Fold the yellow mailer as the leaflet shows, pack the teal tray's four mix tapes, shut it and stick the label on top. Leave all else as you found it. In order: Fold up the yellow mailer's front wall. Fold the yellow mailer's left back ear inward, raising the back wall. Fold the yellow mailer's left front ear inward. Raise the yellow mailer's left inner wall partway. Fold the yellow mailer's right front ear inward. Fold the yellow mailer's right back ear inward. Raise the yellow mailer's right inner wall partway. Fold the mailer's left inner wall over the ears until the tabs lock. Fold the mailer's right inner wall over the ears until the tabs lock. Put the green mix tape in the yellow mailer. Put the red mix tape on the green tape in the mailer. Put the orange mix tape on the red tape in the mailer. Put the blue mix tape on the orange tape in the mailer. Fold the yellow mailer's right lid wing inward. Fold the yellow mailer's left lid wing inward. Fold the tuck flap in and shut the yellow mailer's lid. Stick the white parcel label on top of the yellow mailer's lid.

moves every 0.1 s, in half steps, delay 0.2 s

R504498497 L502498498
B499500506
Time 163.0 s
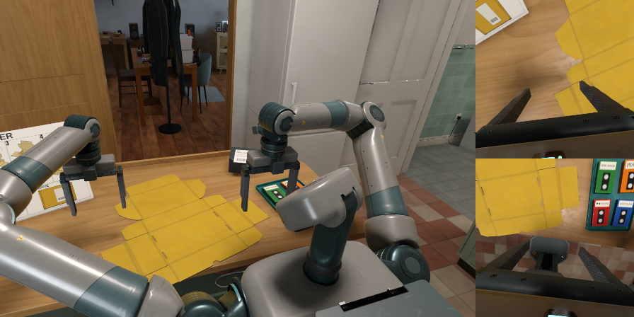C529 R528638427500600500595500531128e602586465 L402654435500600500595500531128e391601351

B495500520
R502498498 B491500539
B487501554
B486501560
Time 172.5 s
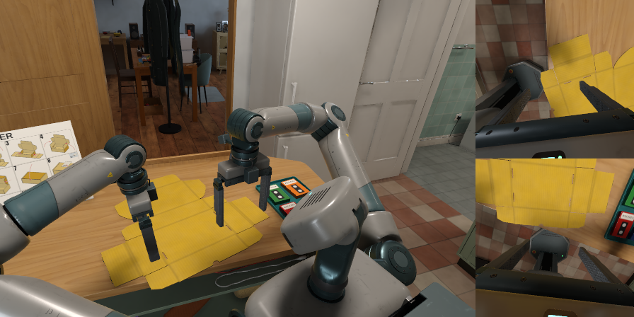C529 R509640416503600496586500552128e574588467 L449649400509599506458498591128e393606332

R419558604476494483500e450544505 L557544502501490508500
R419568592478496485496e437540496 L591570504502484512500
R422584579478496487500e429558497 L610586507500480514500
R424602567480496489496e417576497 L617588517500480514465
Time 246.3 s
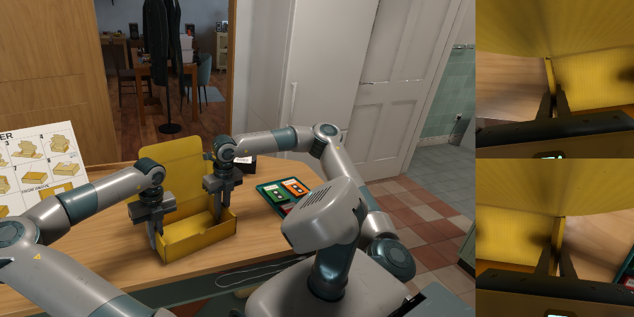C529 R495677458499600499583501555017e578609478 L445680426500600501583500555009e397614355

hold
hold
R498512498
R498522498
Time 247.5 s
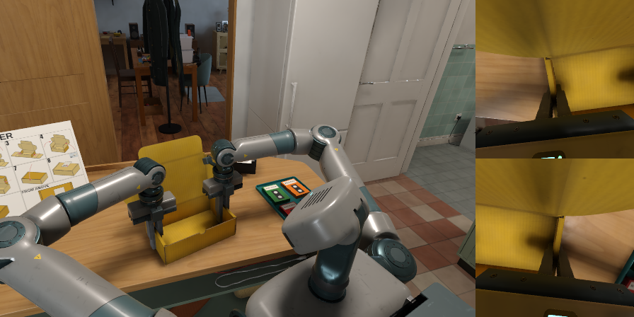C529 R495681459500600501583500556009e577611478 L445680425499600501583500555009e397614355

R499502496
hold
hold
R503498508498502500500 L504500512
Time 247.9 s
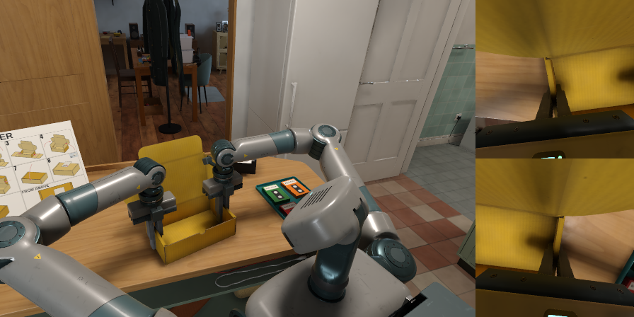C529 R495681459500600501583499556009e577610478 L445680425499600501583500555009e397614355

R507492521498504500500 L506492529498504498500
R512490547498506500500 L510488559500506498500
R519488568500508500500 L513486583500508500500
R525490583500510502500 L518488603500510500500
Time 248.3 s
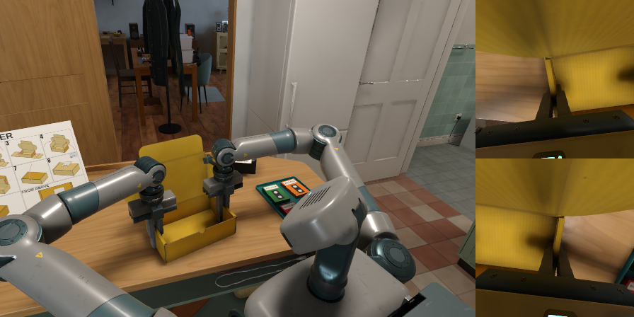C529 R496681461500600500584500555009e578610478 L445680428500600500584500555009e398614356

R529494593500512502500 L521492612500512500500
R529500595500512502500 L521500614502512500500e557504597
R526506589502510500500 L519506608502512500500
R519510570502508500500 L514510587
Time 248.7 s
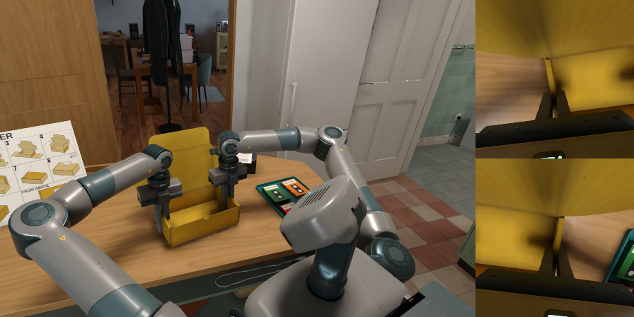C529 R500680474500600499587500550009e584612480 L448678444500600499587501550009e404614369

R515510550502508500500 L511510563502508500500
R508506527 L507506537
L506502517
R501498504 L505496505
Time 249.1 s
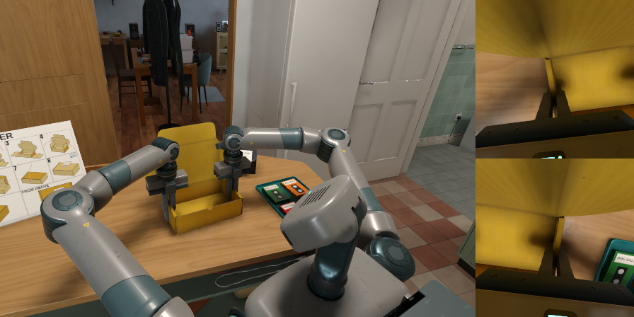C529 R503681486500600500589500546009e588614481 L450680458500600500589500546009e412615381

R500482500500500500523e496488497 L504480501500502500523
R500440500e492466489 L504434499
R502394498500502500500 L501384496502500498500
R509372495504510501500 L493356477503500494500
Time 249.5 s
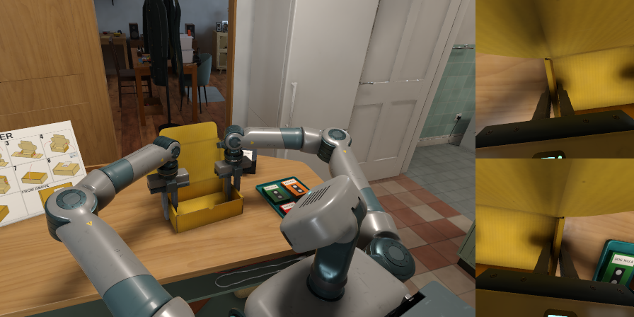C529 R503680487500600500589500545032e588614481 L450679460499600500589500545031e414615383

R516380496510522501500 L480358456505500489500
R530414500518542502500 L462378426510500483500e457462417
R543448504524562501508 L448396402513500476512e432480384
R555470505531576502500 L440408383514500472500e421498361
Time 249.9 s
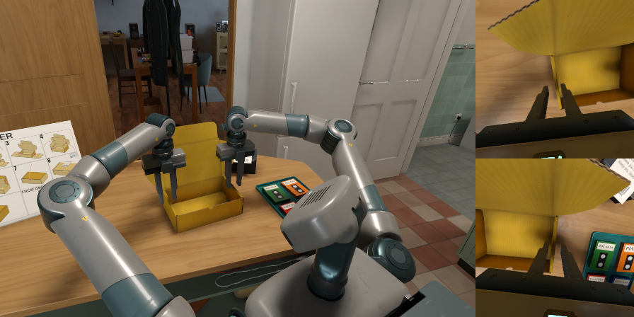C529 R505661487500600503592499539032e589605478 L449657456503600502589496545032e414606379

R561480504533582502527 L439412375516500470528e424510357
R568484507533586502500 L437414373516500468500e432520358
R574488510529586502526 L440418381514500470528e446522368
R583498519520588501500 L456442415509502477500e466518410
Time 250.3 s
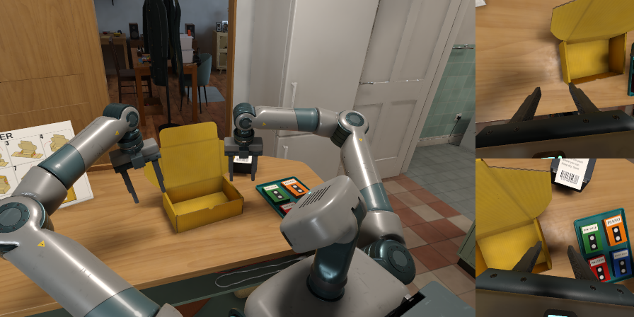C529 R514656488504598519600497498067e595596474 L439642438518598511587479544072e402604358

R592508526512590500525 L479468452504502487527
R602516535506592499500e536500497
R606522540502592500500e540508501
R606522538500592500500e543512502
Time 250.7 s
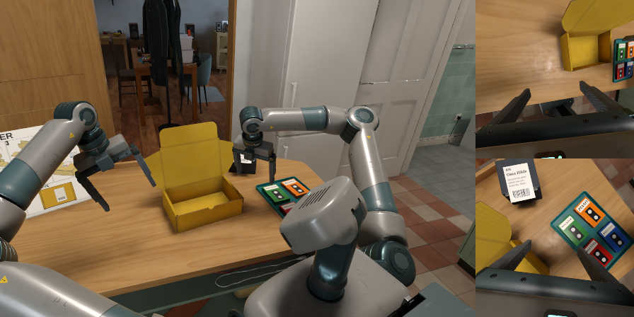C529 R527656491515595526586500449120e601592472 L431633425531594516584465542128e395606340

R599520533500586500500e543516504 L502498498
R572514523500562498500
R540508511
hold
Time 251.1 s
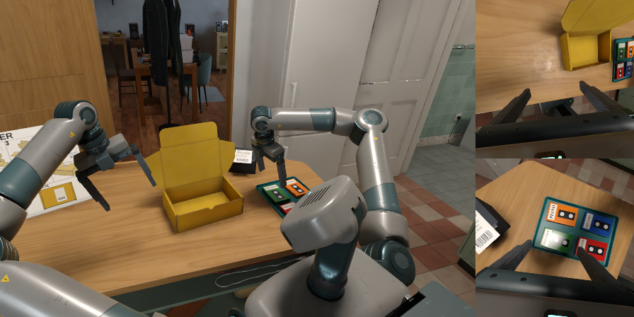C529 R544660497526595515550500413120e609593472 L432632425531594516584466542128e395606340

hold
R502498498
hold
hold
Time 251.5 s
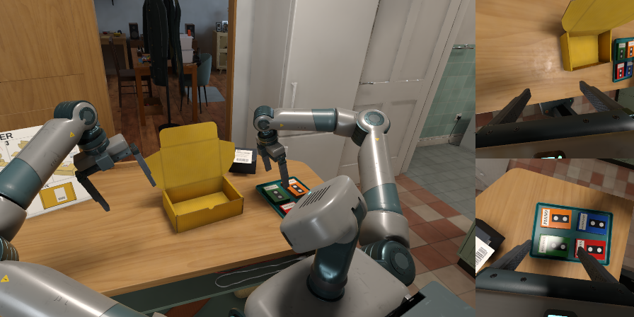C529 R547660498528595513542500409120e611594472 L431633425531594516584466542128e395606339

hold
R504496497 L502498498
L501496496
hold
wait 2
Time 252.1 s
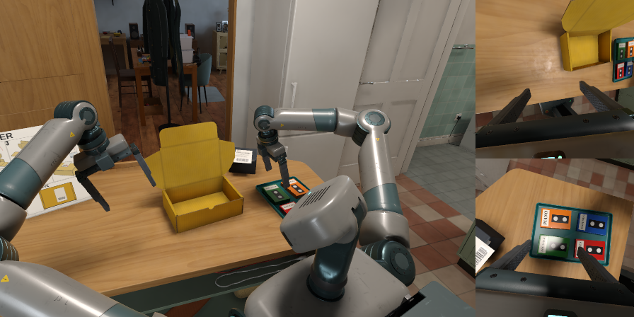C529 R547660498528595513542500409120e612594472 L432632425531594516584466542128e395606340

hold
R506538499
R510576501
R510596501
R506586501500502502500
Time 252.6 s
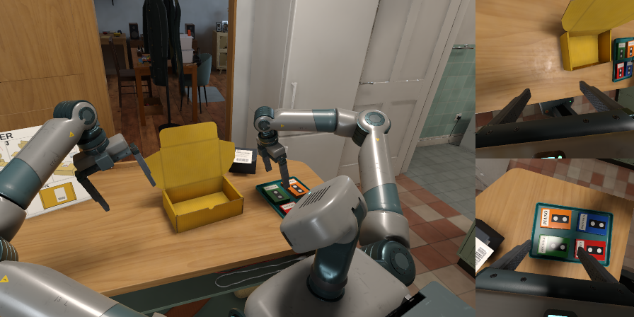C529 R547663498529595513542500409120e612594472 L432632424531594516584466542128e395606339

R502566500
R502550498e495520509
R502532498
hold
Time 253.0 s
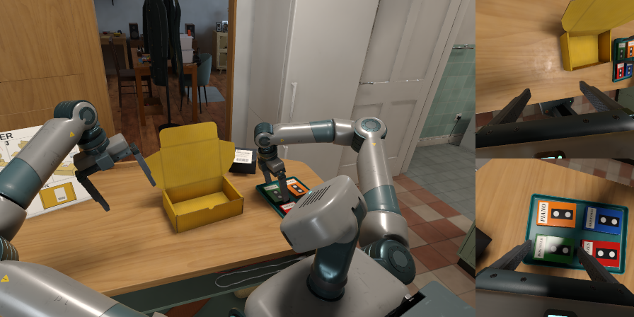C529 R548677498528595513541500409120e613601475 L432632425531594516584466542128e395606339

hold
hold
R502498498500500500489
hold
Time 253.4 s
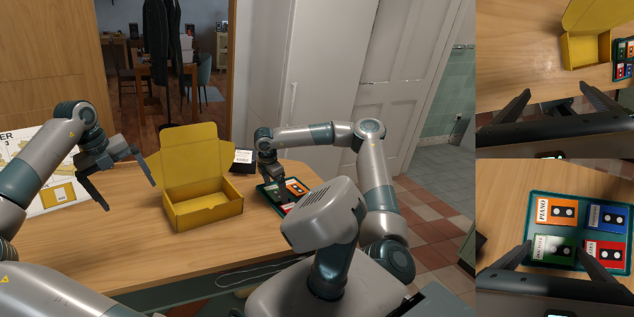C529 R548680498528595513541500409120e613603476 L432632425531594516584466542128e395606339

hold
hold
R500496498500500500489
R502486498
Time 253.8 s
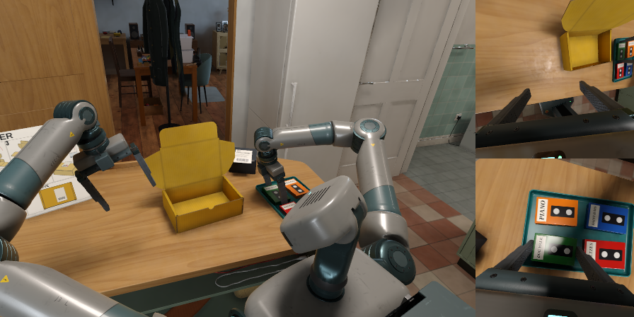C529 R549680498528595513541500409109e613603476 L432632425531594516584466542128e395606339

R502472498
R502444498
R500426498
R500434498
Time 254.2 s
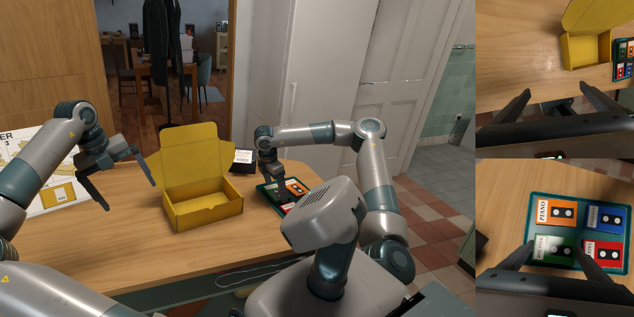C529 R549678498528595512541500409107e613602475 L432632425531594516584466542128e395606339

R502460498
hold
hold
hold
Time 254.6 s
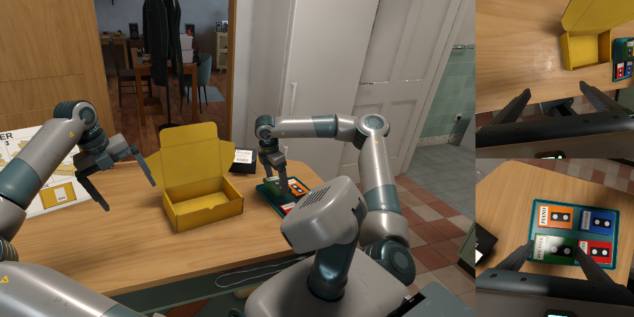C529 R548668498528595512541500409107e613598474 L432632424531594516584466542128e395606339

hold
R470468488500472500500
R438440476500444500500
R409428466502420500500e448460487
R398440459502412500500e444466489
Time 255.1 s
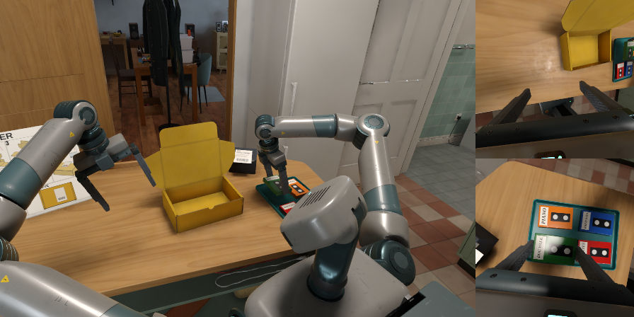C529 R548668498528595513543500410107e613598473 L432632425531594516584466542128e395606339

R393454458500410500500e443476494
R387464459500408500500e441486496
R377474456500410500500e431492497
R365482454500412500500e419498499
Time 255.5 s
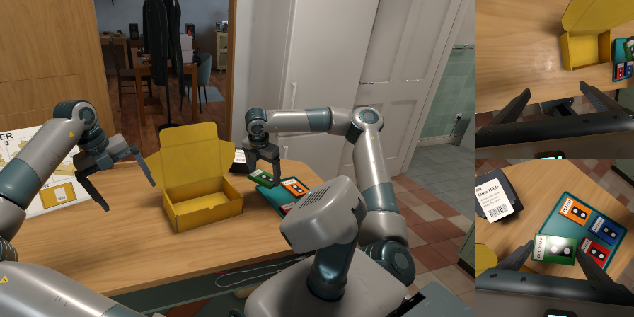C529 R532657492519595525580500440107e604592472 L431632424531594516584466542128e395606339

R354488451500416500500e407504498
R348492450500418500500e399510497
R344494450500418502500e396514494
R346498450500420502500e398520493 L504498499
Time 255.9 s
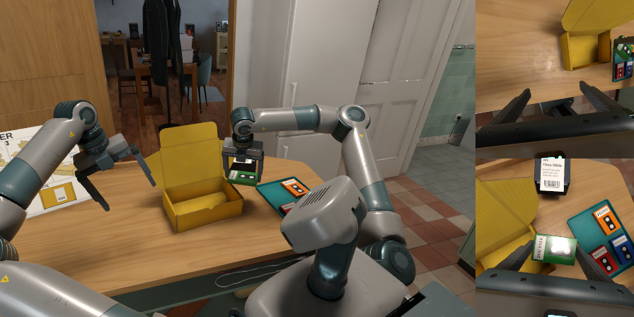C529 R510654486505595531599499487107e592590471 L432632425531594516584466542128e395606339

R365518458500430502500e409530496 L504498499
R391544468500444502500e426540504
R431576483500466502500
R467596494
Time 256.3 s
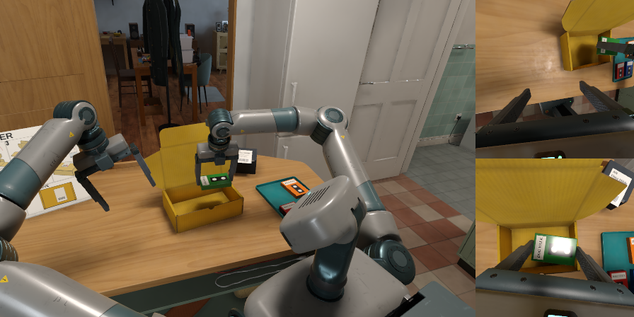C529 R485654478491595529595499531107e575592470 L431632425531594516584466542128e395606339

R492602499500494502500
R500594502
R504578499
R504560499
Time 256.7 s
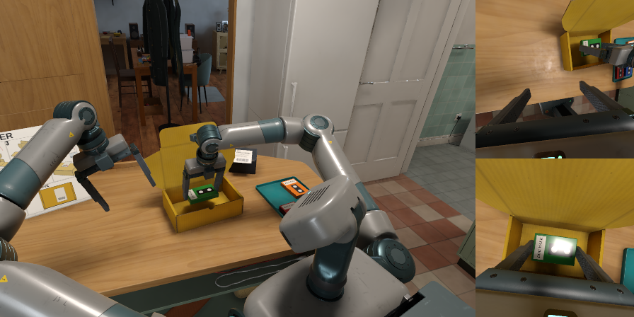C529 R475668476487595528589499545107e568601472 L431632425531594516584466542128e395606339

R504536497
R504518499
hold
R504492499500500500510
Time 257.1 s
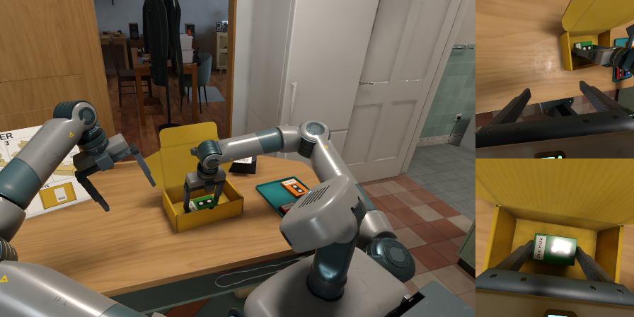C529 R475680476486595528589500546107e568607475 L431632425531594516584466542128e395606339

R504454497500500500503
R507408493500502500503e504452481
R521374489500506500500e517432476
R541370486500514500500e529428476
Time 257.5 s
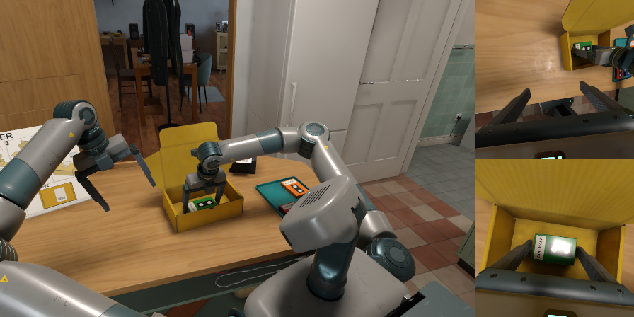C529 R475679476486595527589500546115e568607475 L431632425531594516584466542128e395606339

R583400489500532500500e554438485
R624434491500550500500e580450493
R658468493500566500500e601462499
R677482492500574500500e611470499
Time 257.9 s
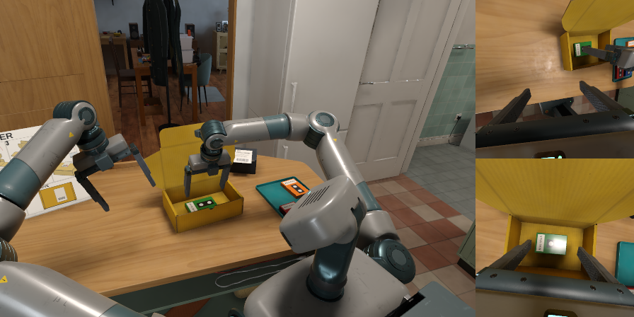C529 R481659474488595529592500539120e573595471 L431632424531594516584465542128e395606339

R684490491500578500500e617476496
R684494489498580498500e618482494
R682500490498584498500e614488491
R676508490498590498500e608494490
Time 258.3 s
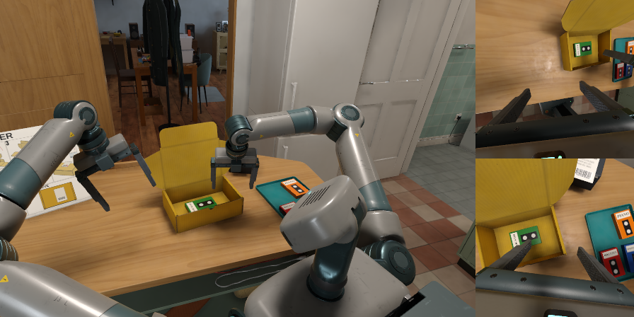C529 R503655473497595532600501507120e591589470 L432632425531594516584466542128e395606339

R670516491498596498500e604502490
R666522492498602498500e602512490
R662526490498604498500e603518488
R652526490500600498500e601524486
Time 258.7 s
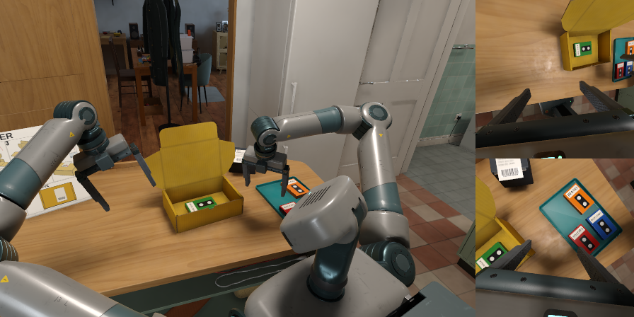C529 R536655471513595528589501454120e610587468 L432632425531594516584466542128e395606339

R610520491500572498500e571520490
hold
hold
R504500497
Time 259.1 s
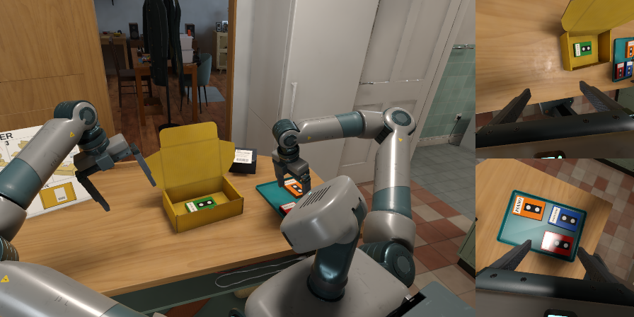C529 R560659470526595516552501414120e628590465 L432632425531594516584466542128e395607339

hold
hold
R504538497500502500500
R502576498
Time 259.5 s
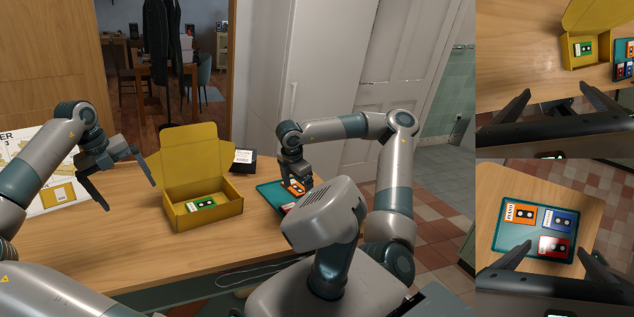C529 R563660469527595515547500411120e629591465 L432632425531594516584466542128e395606339

R502596498
R502586500e489536522
R502566498
R502550498
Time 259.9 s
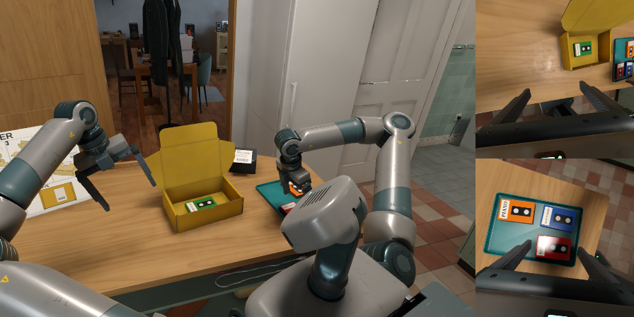C529 R563669469528595514546500411120e628595468 L432632425531594516584466542128e395606339

R501532496
hold
hold
hold
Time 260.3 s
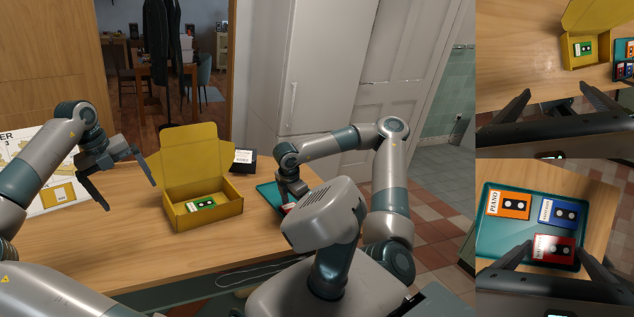C529 R563679469528595514546500411120e627599470 L432632425531594516584466542128e395606339

R500498500500500500488
hold
hold
hold
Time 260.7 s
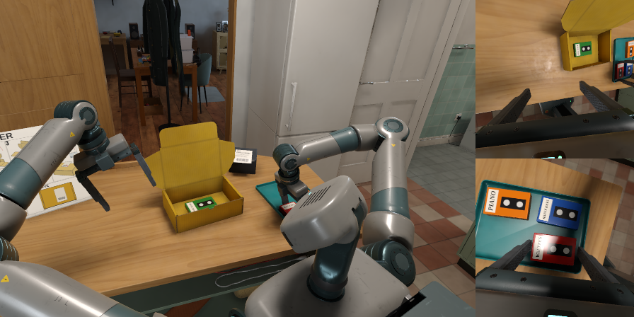C529 R563680469528595514546500411108e627599470 L432632425531594516584466542128e395606339

R502496498500500500489
R502486498
R502470498
R502444498
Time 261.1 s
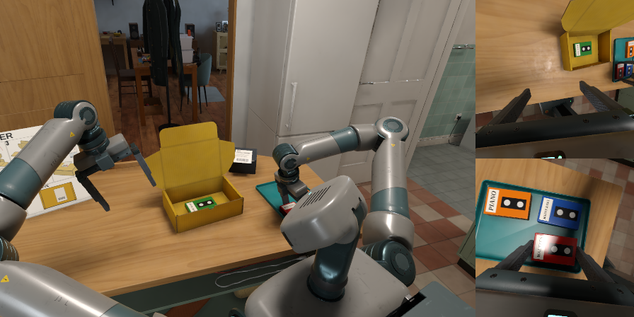C529 R563680469528595514546500411107e627599471 L432632425531594516584466542128e395606339

R502426498
R502436498e504470483
hold
hold
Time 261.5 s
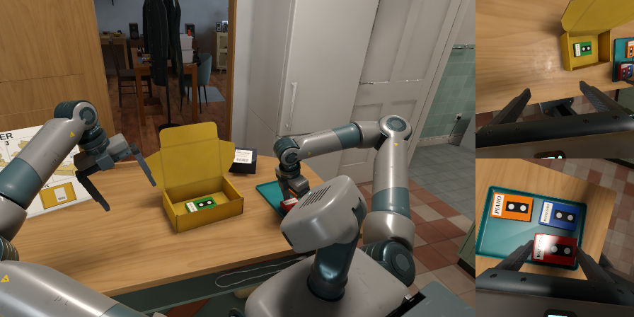C529 R563673469527595514546500411107e628597469 L432632425531594516584466542128e395606339

R500496498
hold
hold
hold
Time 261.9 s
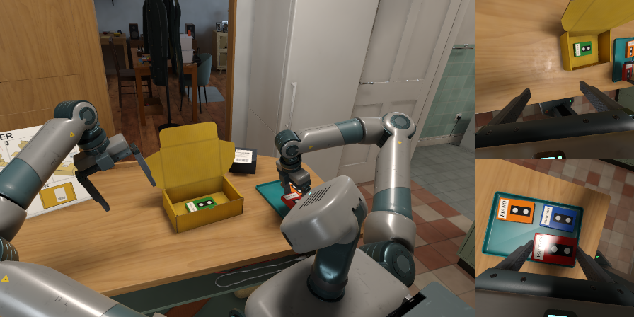C529 R563668469528595514546500411107e628594467 L432632425531594516584466542128e395606339

R460468501500472500500
R416438505500444500500
R374426507500418500500
R353436506500406500500e398468506
R345454505500402500500e394478506
